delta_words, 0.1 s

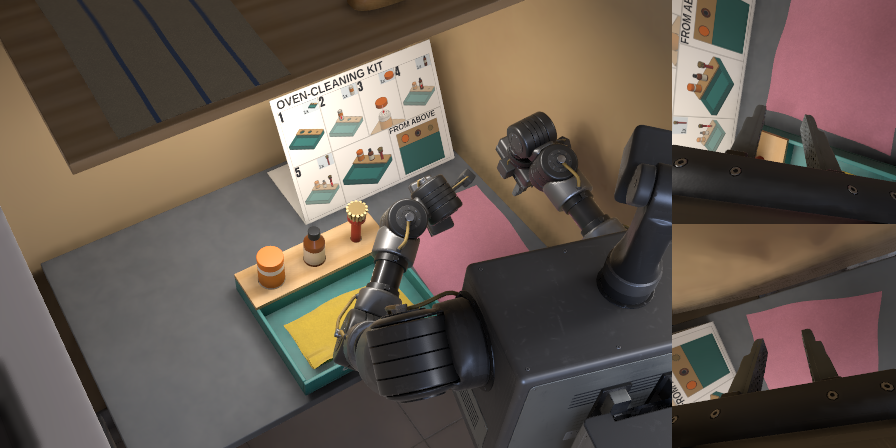R 390 1332 1229, 2 96 29, 45 26 -86, 40. L 200 1324 1137, 3 82 58, 42 51 -75, 40. Base. Camera 2306, 1 77 64, 100 -1 0

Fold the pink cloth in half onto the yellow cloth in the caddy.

R right 2 down 54 away 4 tipnear 9 tipright 2 L right 2 down 42 away 2 tipnear 13 tipright 3 B500500500
